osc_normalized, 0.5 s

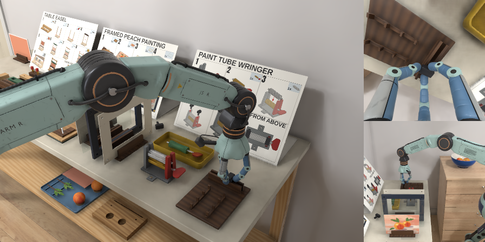R 651 -148 50, -1 -1 -100, 97 25 -1, 19, tips 0 -17 147, 16 9 147, -16 9 147. Base. Camera 63 -639 697, 55 66 -52, 77 -64 0

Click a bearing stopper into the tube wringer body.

[0.000, 0.000, 0.000, 0.000, 0.000, 0.000, 0.71, 0.000, 0.161, -0.115, -0.198, -0.113, -0.177, 0.196, -0.116, -0.172, 0.000, 0.000, 0.000]
